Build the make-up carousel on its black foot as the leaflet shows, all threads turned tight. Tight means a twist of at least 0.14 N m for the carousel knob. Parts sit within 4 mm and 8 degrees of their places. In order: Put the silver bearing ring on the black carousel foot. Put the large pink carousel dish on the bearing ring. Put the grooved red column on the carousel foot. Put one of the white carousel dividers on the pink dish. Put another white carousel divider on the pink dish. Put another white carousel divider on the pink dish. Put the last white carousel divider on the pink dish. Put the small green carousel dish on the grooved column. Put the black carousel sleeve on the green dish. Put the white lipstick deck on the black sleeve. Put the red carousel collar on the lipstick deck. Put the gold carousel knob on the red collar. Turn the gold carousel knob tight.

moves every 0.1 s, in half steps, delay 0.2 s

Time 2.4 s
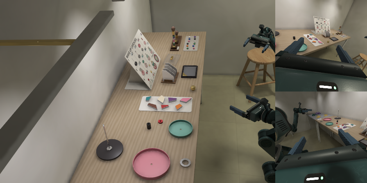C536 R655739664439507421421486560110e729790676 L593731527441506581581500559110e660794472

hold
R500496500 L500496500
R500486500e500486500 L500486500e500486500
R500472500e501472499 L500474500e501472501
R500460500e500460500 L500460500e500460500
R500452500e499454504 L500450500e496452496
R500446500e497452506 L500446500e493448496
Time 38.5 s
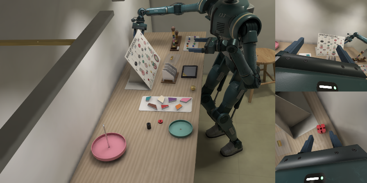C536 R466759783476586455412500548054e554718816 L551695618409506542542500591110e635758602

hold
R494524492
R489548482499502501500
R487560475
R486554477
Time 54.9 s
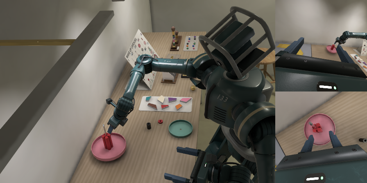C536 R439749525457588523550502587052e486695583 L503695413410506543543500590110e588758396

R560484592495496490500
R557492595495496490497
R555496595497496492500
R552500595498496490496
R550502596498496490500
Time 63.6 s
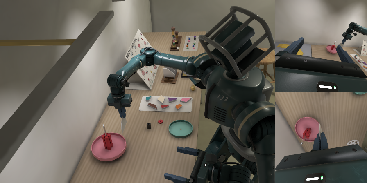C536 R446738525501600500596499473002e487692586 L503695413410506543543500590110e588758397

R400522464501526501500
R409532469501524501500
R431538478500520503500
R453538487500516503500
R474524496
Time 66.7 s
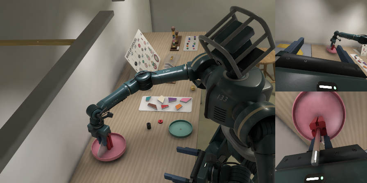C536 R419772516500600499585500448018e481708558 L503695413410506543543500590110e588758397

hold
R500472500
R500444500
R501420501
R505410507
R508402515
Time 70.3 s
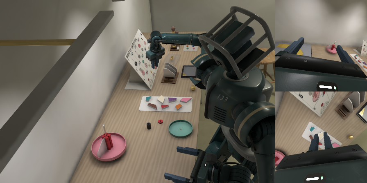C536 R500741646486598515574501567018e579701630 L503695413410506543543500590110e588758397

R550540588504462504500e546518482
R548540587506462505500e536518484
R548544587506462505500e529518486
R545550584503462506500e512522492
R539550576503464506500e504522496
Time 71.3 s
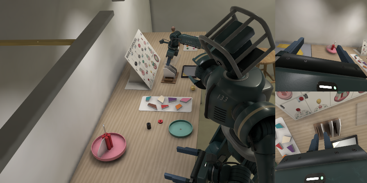C536 R519763681472596508530500596018e590710625 L503695413410506543543500590110e588758396

hold
hold
hold
R495522506
R489546512
R486556512
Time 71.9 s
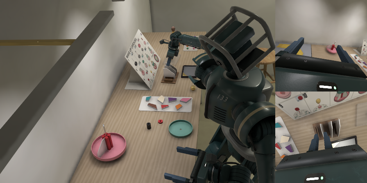C536 R519763681472596509529500596018e589711625 L503695413410506543543500590110e588758396

R489554509
R489544506
R490532505e486518501
R496516502
R499506499
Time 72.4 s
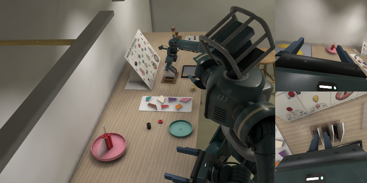C536 R516776683472596509529500596018e584715626 L503695413410506543543500590110e588758396

R500500500
R500500500500500500482
hold
hold
hold
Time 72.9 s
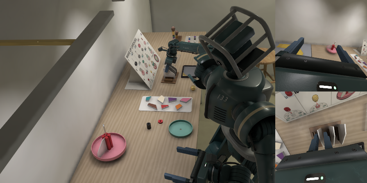C536 R515777683472596509529500596010e584716626 L503695413410506543543500590110e588758397

hold
hold
R500474500
R499450499
R497436492
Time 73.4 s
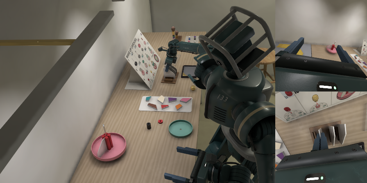C536 R515775683472596509529500596002e584715626 L503695413410506543543500590110e588758397

R490434481e510480501
R476442452500502500500e513488498
R461454424500504500500
R454466408500504500500
R451472402499504501500
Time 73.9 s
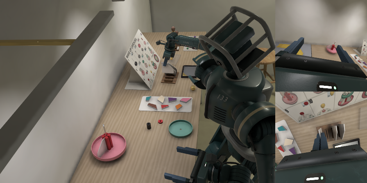C536 R511760674472596510531499595002e587710626 L503695413410506543543500590110e588758397

R451478402497504500500e494494503
R449480401499504499500e486498506
R448482399500504500500e475498510
R449482398500504500500
R449484398497504500500
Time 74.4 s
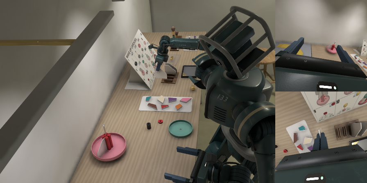C536 R497754648473596511534499594002e586707627 L503695413410506543543500590110e588758397

R448486399497504500500
R449486401500504500500e440496516
R451486399500504500500
R449486401500504500500
R449488401500506500500
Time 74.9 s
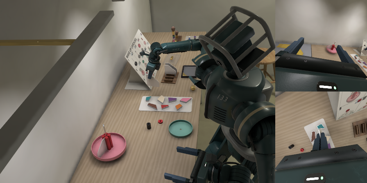C536 R484749621473596511538500593002e571705631 L503695413410506543543500590110e588758396

R449488398
R449488398497504500500
R451490399497504500500
R449490398500504500500
R451490399500504500500
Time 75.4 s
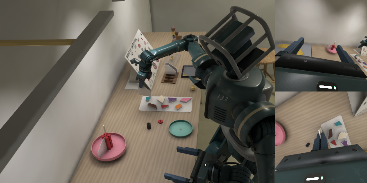C536 R469746592474596512542500591002e545700632 L503695413410506543543500590110e588758397

R449490398500506500500
R451492399
R449492401499504501500e401480443
R448494397499504501500e401476430
R449494398500504500500
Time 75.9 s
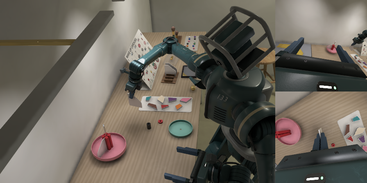C536 R457744568474596513545500589002e516695620 L503695413410506543543500590110e588758397

R451494399500504500500
R451496399499504501500
R451500399499504501500
R449502398500504500500
R451506399500504500500
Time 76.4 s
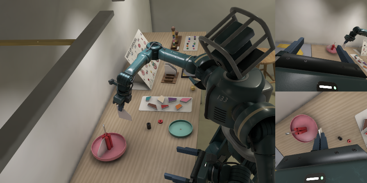C536 R442743538475596515550500587002e494691598 L503695413410506543543500590110e588758396

R455512406
R463518424499502501500
R472520445499502501500
R484514472
hold
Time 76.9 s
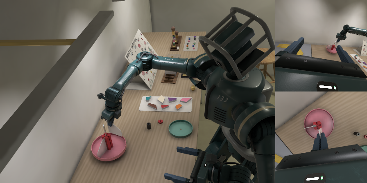C536 R432746519475596515552500586002e484692576 L503695413410506543543500590110e588758396

R500500500
hold
hold
R499504501
R497508503500502500500
R497514503
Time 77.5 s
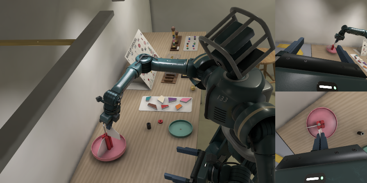C536 R432747518475596515552500586002e483692574 L503695413410506543543500590110e588758396

R499522501
R499536501
R499548501
R500562500
R500570500e500522497
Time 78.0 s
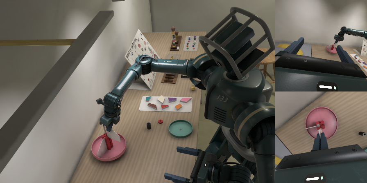C536 R431754519475596515553500585002e483696574 L503695413410506543543500590110e588758396

R500564500e498522493
R499552501
R500540500
R500528500
R500514500
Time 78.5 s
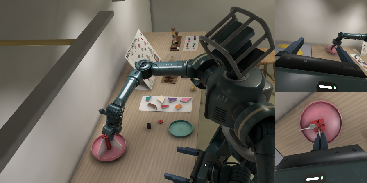C536 R431769519475596515552500585002e483702573 L503695413410506543543500590110e588758396

hold
R500504500
hold
R500504500500500500516
hold
hold
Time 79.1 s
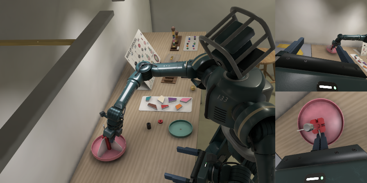C536 R431771519475596515552500585007e483703573 L504695413410506543543500590110e588758396

hold
hold
hold
R507472495
R517446496
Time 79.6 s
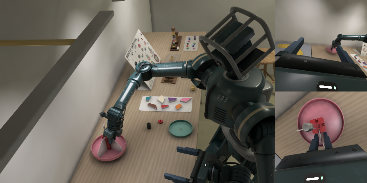C536 R431771519475596515552500585018e483703573 L503695413410506543543500590110e588758396

R528434517499498499500
R539444546498498496500
R546462574498496496500
R552478592498496496500
R552490601497496494500
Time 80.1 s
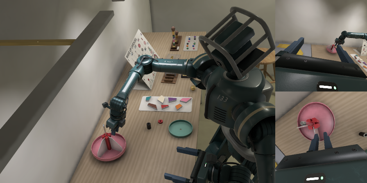C536 R441758529476596514550500586018e487697585 L503695413410506543543500590110e588758396

R549494604497496494500
R549498604498496496500e570492593
R549498604500496494500e577494588
R548500602498496493500
R549502606498496493500
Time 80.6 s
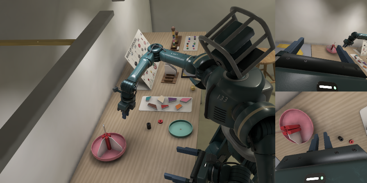C536 R454756556480597510547500588018e504696611 L504695413410506543543500590110e588758396

R549502606498496496500
R549500601498496496500
R548502602498496496500
R548502602500496494500
R548504605500496494500
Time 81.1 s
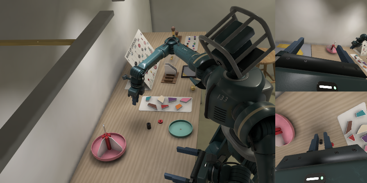C536 R466757581483598508544501590018e530698628 L503695413410506543543500590110e588758396

R548504605498496496500
R548504605497496494500e596512513
R549502604500496494500
R549504604500496494500
R549504604498496496500
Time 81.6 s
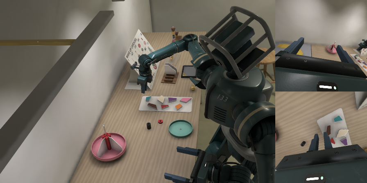C536 R479758608487599505540500591018e556700633 L503695413410506543543500590110e588758396

R548504605498496496500e563506495
R546504604500496494503e551506495
R546504604500496494500e541506494
R546504604498496496500
R548504602498494496500
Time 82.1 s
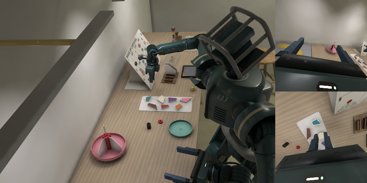C536 R493759638492600503537500593021e572702632 L503695413410506543543500590110e588758396

R549506604500494494500
R546504604500496494500e507502498
R548504605498496496500e500506500
R548506605498496496500e490502502
R546506604500496494500e482496502
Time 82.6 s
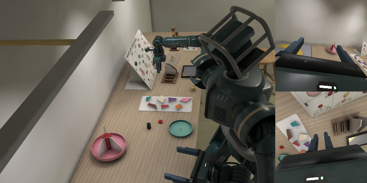C536 R505760663495600501533501594021e575702631 L503695413410506543543500590110e588758397

R545506602501496496500e471498506
R543506595501496496500e462502506
R535504580501496496500
R524504560500496497500
R513502533
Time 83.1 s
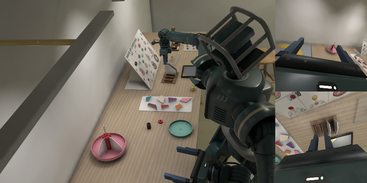C536 R518762690500600500530500595021e567701632 L503695413410506543543500590110e588758396

hold
hold
hold
hold
R499524499501500499500
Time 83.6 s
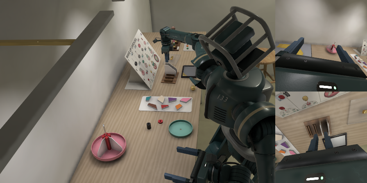C536 R519762692500600500529500596021e564701633 L503695413410506543543500590110e588758396

R499548499
R499558499
R500554500
R500544500
R499534499
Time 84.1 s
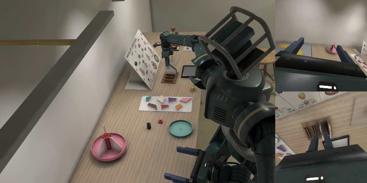C536 R519774692500600500529500596021e562704633 L503695413410506543543500590110e588758396

R500518500
hold
hold
R500500500500500500479
hold
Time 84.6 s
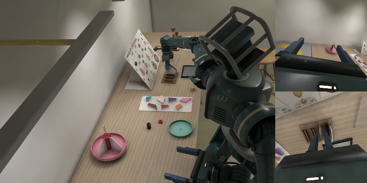C536 R519778692500600500529500596021e561706632 L503695413410506543543500590110e588758396

hold
hold
hold
hold
R500476500e508498500
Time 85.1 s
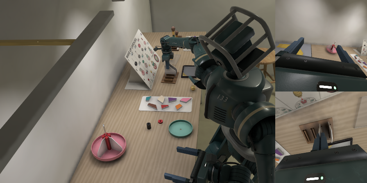C536 R519778692500600500529500596002e561706632 L503695413410506543543500590110e588758396

R499450499
R495436493500498500500
R489436482500490500500
R474444457500476500500
R458454430499462499500e525490499
